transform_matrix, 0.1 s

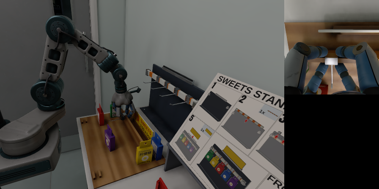R 508 92 902, 16 5 -99, -72 -68 -15, 30, tips 0 -25 157, 25 0 157, 0 24 157, -24 0 157. Base. Camera 223 -620 1400, 43 79 -43, 89 -45 7
matrix: 0.678 -0.718 0.158 0.508 -0.731 -0.680 0.052 0.092 0.070 -0.151 -0.986 0.902; gripper: 0.030; thumb: 0.000 -0.025 0.157; index: 0.025 0.000 0.157; middle: 0.000 0.024 0.157; ring: -0.024 0.000 0.157
base: 0.000 0.000 0.000

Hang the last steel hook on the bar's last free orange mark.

gripper: 0.009; thumb: 0.000 -0.013 0.152; index: 0.008 0.000 0.150; middle: 0.000 0.007 0.149; ring: -0.007 0.000 0.149
